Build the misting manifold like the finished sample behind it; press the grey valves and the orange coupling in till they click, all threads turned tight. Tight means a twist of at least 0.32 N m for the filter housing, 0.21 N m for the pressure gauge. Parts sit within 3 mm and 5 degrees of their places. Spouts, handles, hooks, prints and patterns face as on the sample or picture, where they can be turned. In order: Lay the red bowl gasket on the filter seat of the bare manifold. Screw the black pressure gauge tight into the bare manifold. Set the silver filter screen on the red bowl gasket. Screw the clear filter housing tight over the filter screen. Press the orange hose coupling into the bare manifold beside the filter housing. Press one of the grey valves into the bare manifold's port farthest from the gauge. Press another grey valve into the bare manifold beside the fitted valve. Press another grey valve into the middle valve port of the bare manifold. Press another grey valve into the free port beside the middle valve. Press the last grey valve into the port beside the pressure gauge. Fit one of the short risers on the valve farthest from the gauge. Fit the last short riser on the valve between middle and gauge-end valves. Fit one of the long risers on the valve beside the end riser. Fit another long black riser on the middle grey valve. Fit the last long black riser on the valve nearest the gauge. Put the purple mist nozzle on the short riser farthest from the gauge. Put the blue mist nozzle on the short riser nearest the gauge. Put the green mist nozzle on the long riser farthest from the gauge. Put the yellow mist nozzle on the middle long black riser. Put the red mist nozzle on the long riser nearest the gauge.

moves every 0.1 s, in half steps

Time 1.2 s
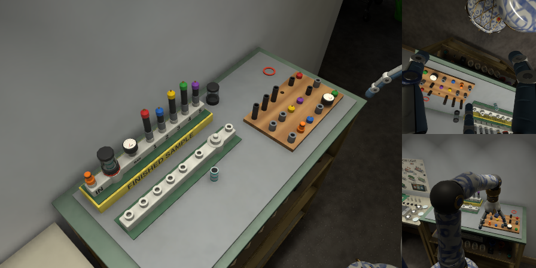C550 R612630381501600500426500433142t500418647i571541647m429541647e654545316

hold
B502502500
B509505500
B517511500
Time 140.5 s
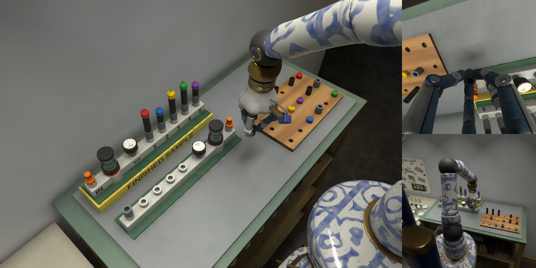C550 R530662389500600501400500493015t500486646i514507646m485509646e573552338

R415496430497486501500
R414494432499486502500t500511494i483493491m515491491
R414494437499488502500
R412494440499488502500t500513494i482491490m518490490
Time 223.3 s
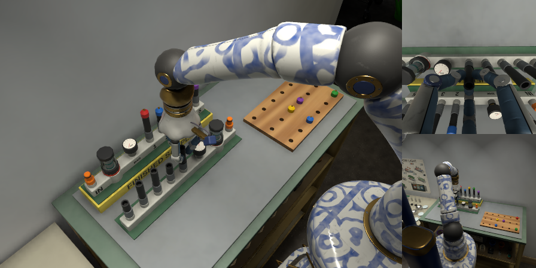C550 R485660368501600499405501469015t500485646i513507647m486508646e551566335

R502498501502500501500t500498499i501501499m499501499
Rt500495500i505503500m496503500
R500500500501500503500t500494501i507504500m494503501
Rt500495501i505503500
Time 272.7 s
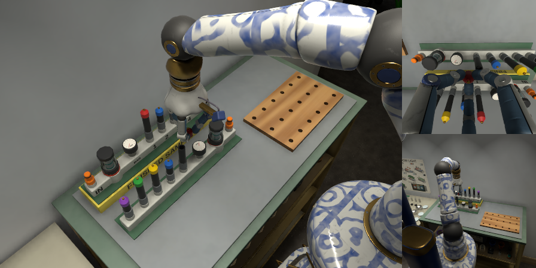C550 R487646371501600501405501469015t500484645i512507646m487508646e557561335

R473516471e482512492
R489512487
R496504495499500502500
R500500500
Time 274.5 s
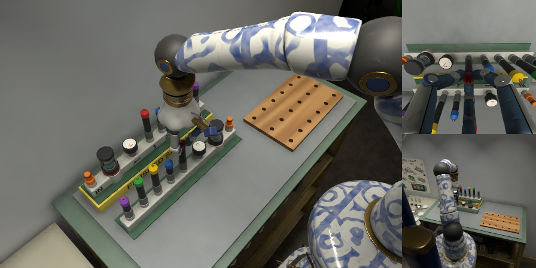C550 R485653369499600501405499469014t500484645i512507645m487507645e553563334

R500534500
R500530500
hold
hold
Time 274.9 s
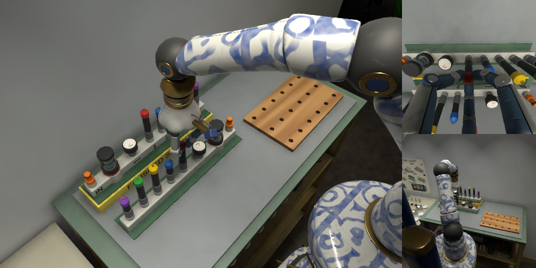C550 R485654368499600501405499469014t500485645i512507645m487507645e553563334

R500514500t500509496i488493493m513493493
R500502500t500500501i499500500m501500500
R499500502t500499500i501500500m499500500
R500500500t500499500i501500500m499500500
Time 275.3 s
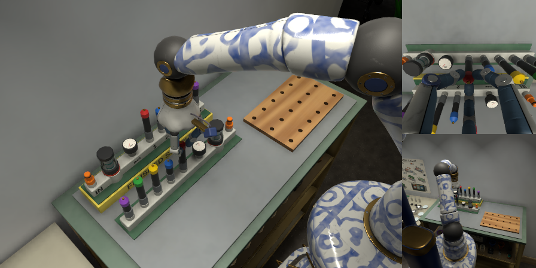C550 R485653369500600500405500469018t500483646i514508646m485509646e553563334

R500500500t500498499i501500499m499500499
Rt500498499i502501499m498501499
Rt500494500i506504500m495503500
Rt500494501i506504501m495503501
R502496501i506503501m495503501
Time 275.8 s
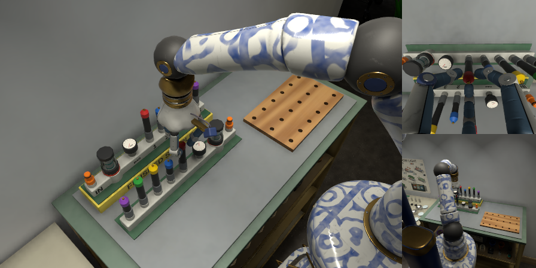C550 R485653369500600500405500469028t500477646i518511645m481511645e553563334

R502478501t500492501i508504501m492504501
R500454500t500488501i511506501m489507501
R501426498t500484501i514509501m486508501
R506410494t500482500i516510500m484509500
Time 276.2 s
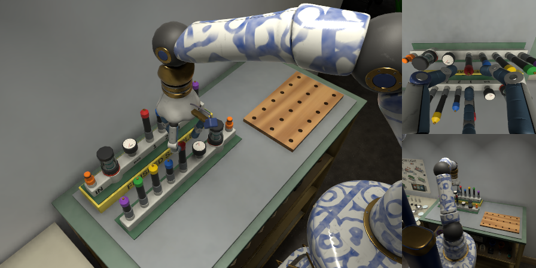C550 R485644368500600500405500469052t500465647i529517647m471517647e556561334

R514402483t500482500i517510500m483510500
R526406466t500482500i517510500m483510500
R542422445t500482500i517509500m483510500
R555448430t500482500i517509500m484509500
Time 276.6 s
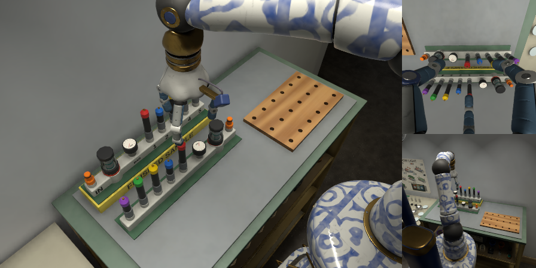C550 R489626363499600501405500470092t500445647i546527647m453527647e566555331

R560468424t500482499i516509499m484509499
R559484425t500482499i516509499m484509499
R547494439t500489500i512507499m488507499
R533498457t500493500
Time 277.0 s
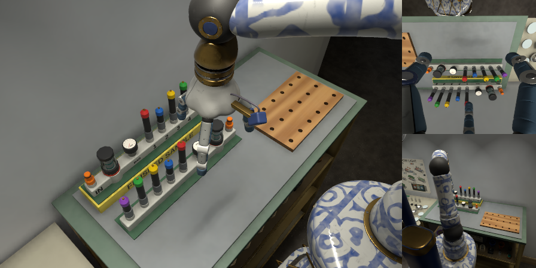C550 R502619346499600501405499469142t500421647i569539646m431539646e581548327

R515500476t500497500
R504500493
R500500500498500499500
hold
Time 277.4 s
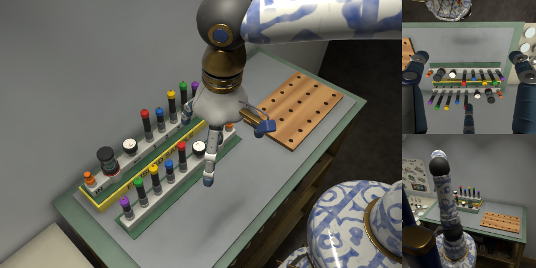C550 R504619343500600500405500469142t500417646i571541646m429541646e584547326

hold
hold
hold
hold
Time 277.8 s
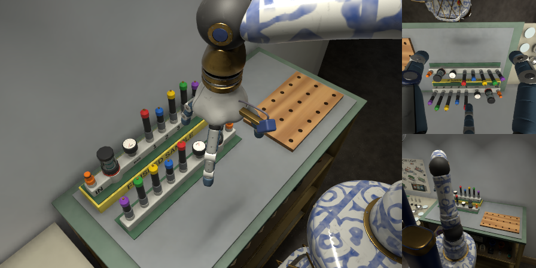C550 R504619343500600500405500470142t500417646i571541646m429541646e584547326

hold
hold
hold
hold
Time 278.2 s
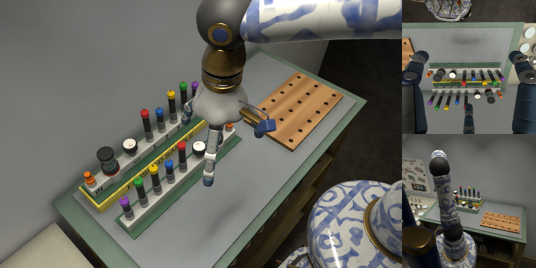C550 R504619343500600500405500469142t500417646i571541646m429541646e584547326

done
